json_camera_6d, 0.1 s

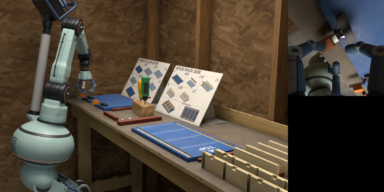R -382 -19 2608, -1 98 21, 86 11 -50, 45, tips 0 -33 139, 25 15 133, -25 15 133. Base. Camera 548, 0 -98 -19
{"arm": {"position": [-0.382, -0.019, 2.608], "rotation": [0.518, -0.172, 0.838, 0.856, 0.114, -0.505], "gripper": 0.045, "thumb": [0.000, -0.033, 0.139], "index": [0.025, 0.015, 0.133], "middle": [-0.025, 0.015, 0.133]}, "base": [0.000, 0.000, 0.000]}

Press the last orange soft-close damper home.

{"arm": {"position": [-0.397, -0.021, 2.620], "rotation": [0.518, -0.171, 0.838, 0.856, 0.104, -0.507], "gripper": 0.048, "thumb": [0.000, -0.037, 0.141], "index": [0.026, 0.014, 0.133], "middle": [-0.025, 0.015, 0.133]}, "base": [0.000, 0.000, 0.001]}
